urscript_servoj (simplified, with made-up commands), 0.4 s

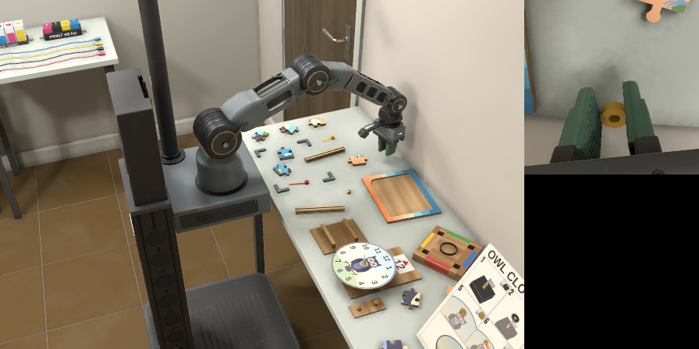R joints -7 62 63 0 54 -11, 645 68 49, 0 0 -100, -30 96 0, 22. Torso joints 527. Base. Camera -225 -1431 1265, 22 76 -61, 95 -30 -3
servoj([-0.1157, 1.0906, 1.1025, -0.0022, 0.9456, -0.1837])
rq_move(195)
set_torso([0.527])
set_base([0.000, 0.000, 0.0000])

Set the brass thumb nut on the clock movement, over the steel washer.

servoj([-0.0625, 0.8438, 1.3191, -0.0041, 0.9263, -0.3718])
rq_move(207)
set_base([0.000, 0.000, 0.0001])
